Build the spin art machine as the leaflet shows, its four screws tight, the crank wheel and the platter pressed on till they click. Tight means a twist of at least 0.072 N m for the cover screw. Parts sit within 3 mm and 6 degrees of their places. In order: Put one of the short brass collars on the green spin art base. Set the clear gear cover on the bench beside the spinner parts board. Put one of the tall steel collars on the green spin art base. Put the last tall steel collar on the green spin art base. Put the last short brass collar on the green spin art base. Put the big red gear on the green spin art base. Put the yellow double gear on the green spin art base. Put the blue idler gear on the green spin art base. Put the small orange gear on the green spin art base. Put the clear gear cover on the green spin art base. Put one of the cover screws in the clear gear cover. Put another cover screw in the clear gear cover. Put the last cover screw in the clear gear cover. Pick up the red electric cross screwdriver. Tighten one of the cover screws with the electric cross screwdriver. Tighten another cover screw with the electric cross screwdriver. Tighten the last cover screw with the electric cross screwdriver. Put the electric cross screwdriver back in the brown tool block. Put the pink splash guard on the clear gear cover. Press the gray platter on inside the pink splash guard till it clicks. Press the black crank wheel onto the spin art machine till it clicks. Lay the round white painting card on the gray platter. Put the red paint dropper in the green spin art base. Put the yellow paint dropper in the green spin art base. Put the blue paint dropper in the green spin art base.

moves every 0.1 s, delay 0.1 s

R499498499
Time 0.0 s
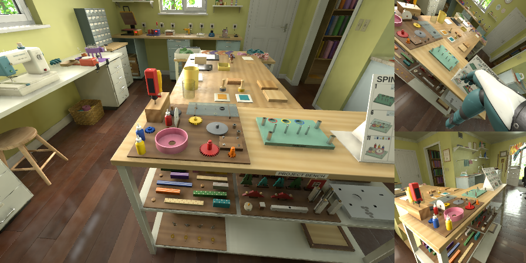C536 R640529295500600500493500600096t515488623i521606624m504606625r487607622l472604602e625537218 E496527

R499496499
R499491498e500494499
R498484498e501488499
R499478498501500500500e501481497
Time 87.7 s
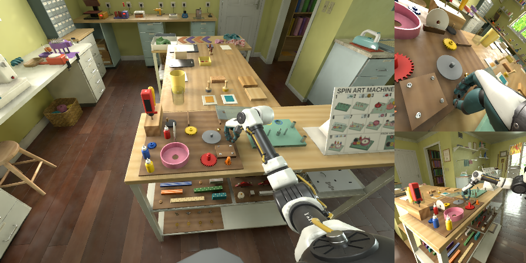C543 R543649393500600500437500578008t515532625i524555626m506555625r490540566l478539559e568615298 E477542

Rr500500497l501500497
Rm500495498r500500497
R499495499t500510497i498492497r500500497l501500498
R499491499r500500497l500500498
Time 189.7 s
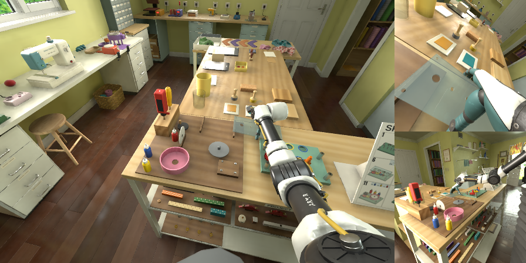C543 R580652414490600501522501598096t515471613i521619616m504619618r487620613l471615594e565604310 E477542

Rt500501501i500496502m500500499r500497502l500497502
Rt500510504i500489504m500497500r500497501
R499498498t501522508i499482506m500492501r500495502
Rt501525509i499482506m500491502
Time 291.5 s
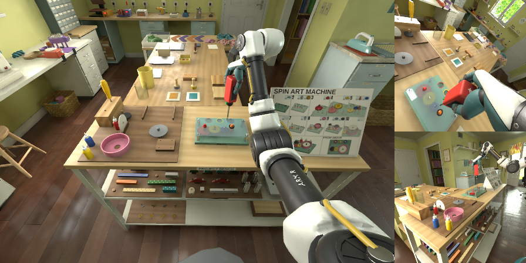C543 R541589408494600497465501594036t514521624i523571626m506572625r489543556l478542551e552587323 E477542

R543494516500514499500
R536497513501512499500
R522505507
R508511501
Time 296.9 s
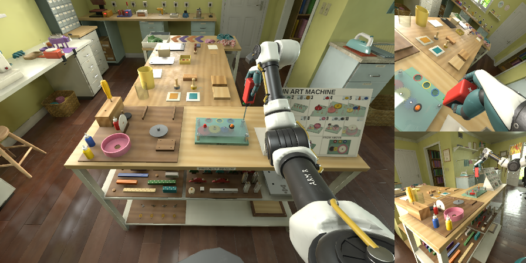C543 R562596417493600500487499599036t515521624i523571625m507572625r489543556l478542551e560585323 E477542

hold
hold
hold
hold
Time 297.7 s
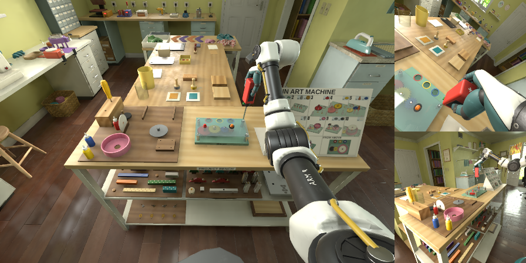C543 R562597417493600500487499599036t515521624i523571625m507572625r489543556l478542551e560585323 E477542

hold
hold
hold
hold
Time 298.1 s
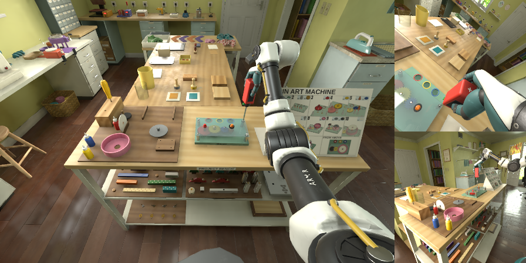C543 R561597417493600500487499599036t515521624i524571625m507572625r489543556l478542551e560585323 E477542

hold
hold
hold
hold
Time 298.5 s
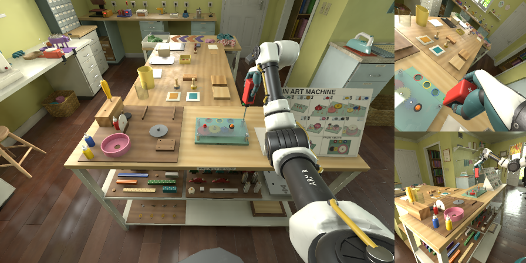C543 R561597417493600500487499599036t514521624i524571625m507572625r489543556l478542551e560585323 E477542

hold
Rt507534488m499483494
hold
hold
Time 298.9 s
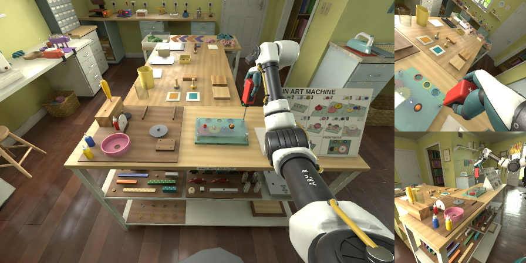C543 R561597417493600500486499599036t513521624i524571625m507573625r489543556l478542551e560585323 E477542

hold
hold
Rt509534489
hold
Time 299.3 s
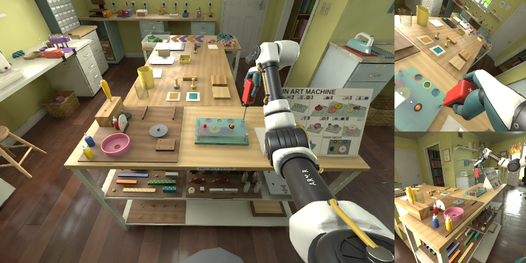C543 R561597417493600500486499599036t512521624i524570625m508573625r489543556l478542551e560585323 E477542

hold
Rt511534489m498482494
hold
hold
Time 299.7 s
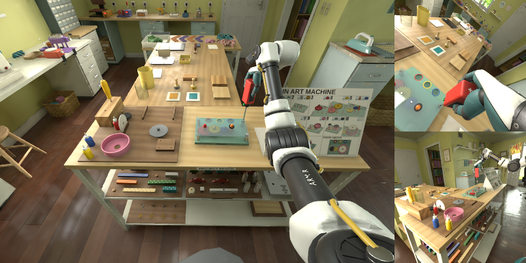C543 R561597417493600500485499599036t512521624i524570625m508573625r489543556l478542551e560585323 E477542

Rt512535488
hold
hold
R500500498t513535488
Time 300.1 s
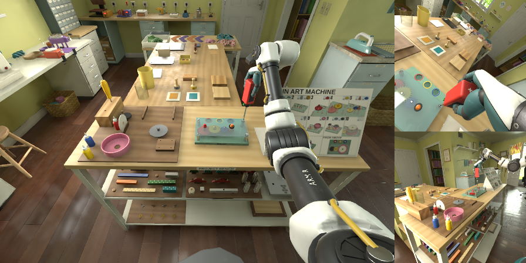C543 R561597417493600500485499599036t512521624i524570625m508573625r489543556l478542551e560585323 E477542

R500498498
hold
hold
hold
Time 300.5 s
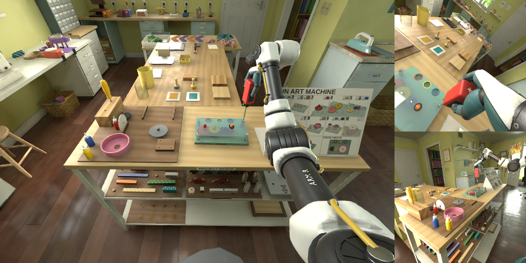C543 R561597417493600500486499599036t515520624i524571625m507572625r489543556l478542551e560585322 E477542

hold
hold
hold
hold
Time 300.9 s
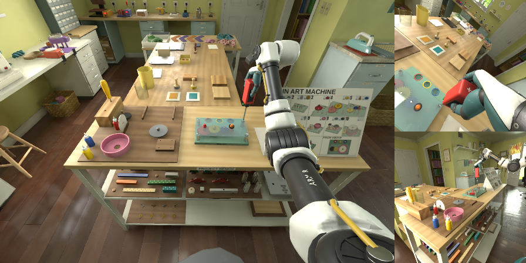C543 R561597417493600500486499599036t517520624i524571625m507572625r489543556l478542551e560585322 E477542

R499496498500495500500
R499494498500490500500
R499494499500490500500
R499494498501493500500t504535488m499486495
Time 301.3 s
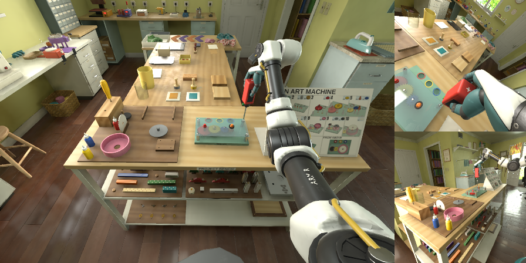C543 R561597416493600499477500597036t520520624i524571625m507570625r489543556l478542551e560584323 E477542

R499494497501496500500
R500494497500497500500t500535488i498482495
R500494498500497500500
R499496498500497500500
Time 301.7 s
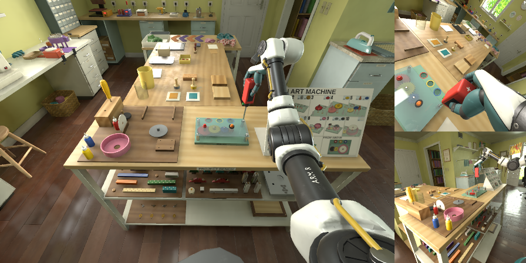C543 R561596416493600499470499595035t521520624i523571625m506570625r489543556l478542551e561582323 E477542

Rt499535488
hold
R500496498
hold
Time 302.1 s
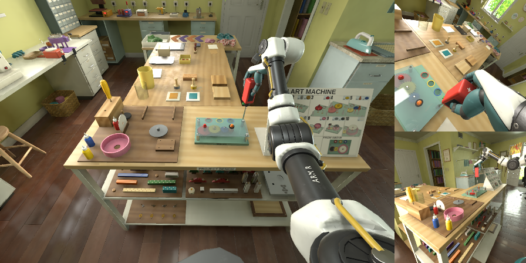C543 R561596417493600499468499595036t519520624i523571625m506570625r489543556l478542551e560581323 E477542

Rt499535488
hold
hold
R499487494
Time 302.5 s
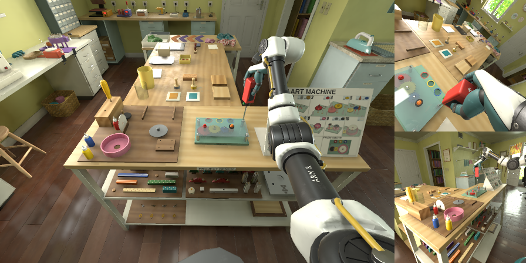C543 R561596417493600499468499595036t517520624i523571625m506571625r489543556l478542551e560581324 E477542

R499478488
R498478475500501500500
R498486462500502500500t501534488i499483495
R498489454
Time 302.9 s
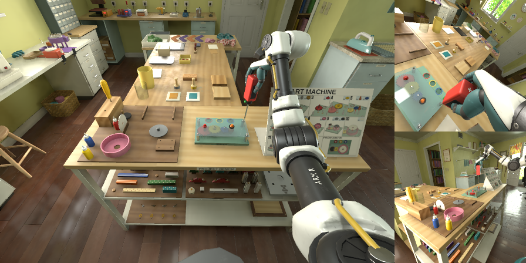C543 R561590410493600499469499595036t516521624i523571625m506571625r489543556l478542551e563583322 E477542

R498489449500502501500
R497495455499502501500
R497506471
R497511488
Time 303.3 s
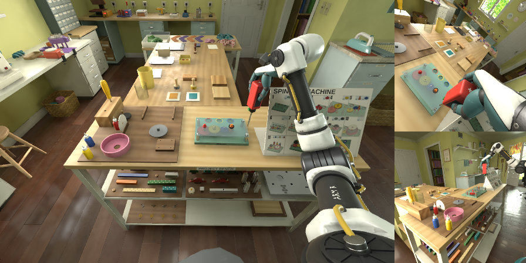C543 R560588392493600500472498596036t515521624i523571625m506572625r489543556l478542551e581591310 E477542

R498508497
hold
hold
hold
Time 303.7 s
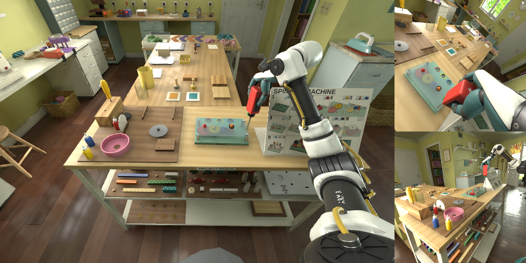C543 R559592391493600499472499596036t515521624i523571625m506572625r489543556l478542551e586592306 E477542

hold
hold
hold
Rt501534489m499484494
R500497499
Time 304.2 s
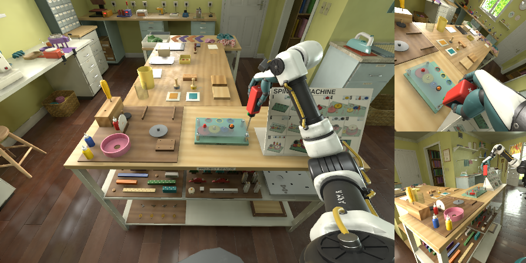C543 R560592391493600499472499596036t515521624i523571625m506572625r489543556l478542551e586592306 E477542

R500497499
hold
hold
R500503498
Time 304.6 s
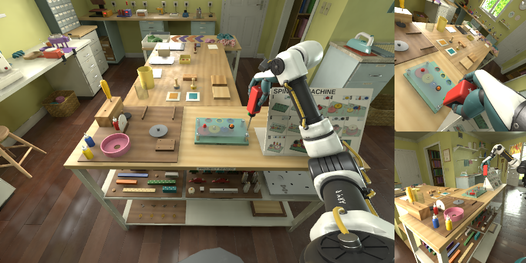C543 R560592391493600499472499596036t514520624i523571625m506572625r489543556l478542551e586591306 E477542

R501508498
R501508498500500499500
R500504499
R499503499
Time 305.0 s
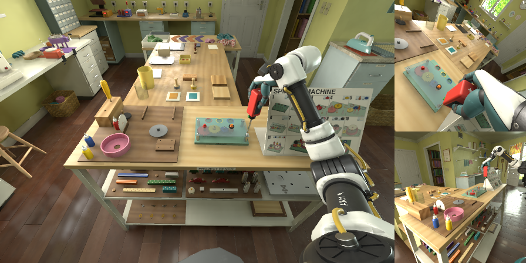C543 R560595391493600499472500596036t514520624i523571625m506572625r489543556l478542551e587592305 E477542

R499503498
R499501498
hold
hold
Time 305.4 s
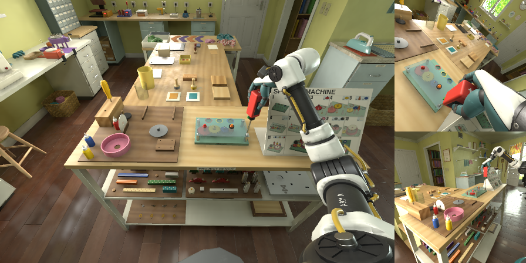C543 R560596391494600499472499596036t514520624i523571625m506572625r489543556l478542551e587593304 E477542

R500502499t504534488i499484496
R500504499
R499505499
R499505499
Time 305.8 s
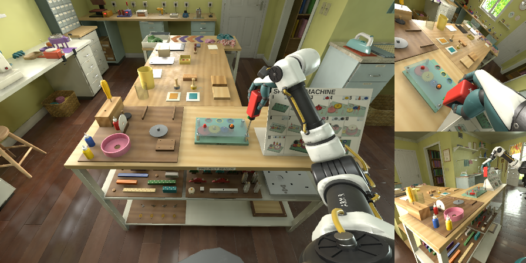C543 R561596391494600499472499596036t514521624i524571625m506572625r489543556l478542551e588593304 E477542

hold
hold
hold
R499505499
